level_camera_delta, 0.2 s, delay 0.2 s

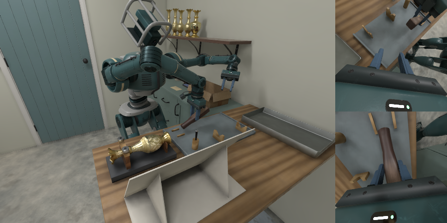R 164 449 801, -1 100 0, -47 0 88, 38. L 387 336 967, -29 77 -57, -90 -1 44, 42. Base. Camera 1379, 1 46 89, 100 -2 0

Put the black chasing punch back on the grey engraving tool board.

R511544506500500500463 B500500500
